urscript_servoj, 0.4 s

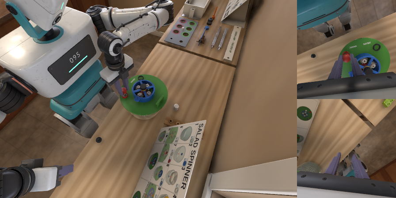R joints 96 81 -74 120 -64 106 -78, 311 -323 202, -13 20 -97, -84 -55 0, 42. L joints 100 24 -80 124 106 -96 -90, 296 55 179, 0 0 -100, 20 98 0, 27. Torso joints 359. Base. Camera 594 -219 745, -26 44 -86, 87 49 -1
servoj([1.6698, 1.4163, -1.2902, 2.0860, -1.1111, 1.8477, -1.3677]) # right
rq_move(171) # right
servoj([1.7522, 0.4195, -1.3969, 2.1604, 1.8480, -1.6833, -1.5672]) # left
rq_move(202) # left
set_torso([0.359])
set_base([0.000, 0.000, 0.0000])

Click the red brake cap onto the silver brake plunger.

servoj([1.7251, 0.4141, -1.4221, 2.1699, 1.8066, -1.6651, -1.5605]) # left
rq_move(255) # left
